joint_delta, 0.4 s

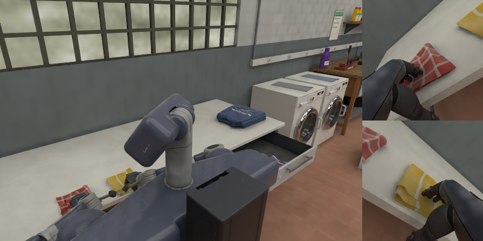R joints 41 74 -107 97 14 -58 86, 588 -144 801, 30 -1 -95, 95 -3 30, 89, tips 15 -3 125, 21 99 126, 4 102 125, -13 99 122, -28 99 105. L joints 33 64 -97 92 11 -64 76, 593 86 800, 30 0 -96, -96 2 -30, 92, tips 15 4 125, 21 -101 125, 4 -103 125, -12 -99 121, -28 -98 106. Torso joints 491. Base. Camera -338 300 1611, 71 -58 -40, -64 -77 0

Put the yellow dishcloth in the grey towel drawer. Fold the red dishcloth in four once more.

R547410441528238484603494t500501499i500500499m500493500r500497500l500498501 L549424426533258516610492t500495500i500505501m500504500r500504500l500502501 T499 B500500500
